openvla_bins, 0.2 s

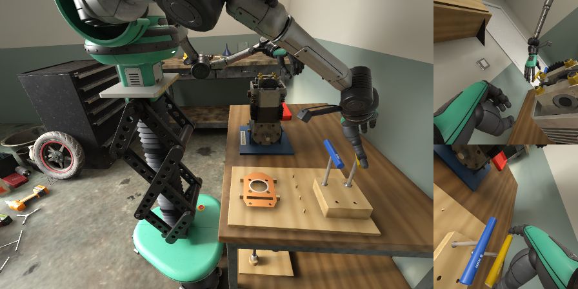R 370 15 535, 44 85 30, 35 -47 81, 96, tips 16 -21 120, 23 117 119, 4 135 117, -15 130 111, -33 115 94. L 312 -292 848, 32 95 -4, -32 15 94, 16, tips 15 -31 124, 21 -62 125, 4 -62 125, -12 -63 122, -28 -65 109. Base. Camera 1242, -6 -86 -51

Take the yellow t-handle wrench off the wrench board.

130 132 130 128 128 128 255 128 128 128 128 128 128 128 128 128 128 128 128 128 128 128 128 128 128 128 128 128 43 128 128 128 128 128 128 128 128 128 128 128 128 128 128 128 128 128 128
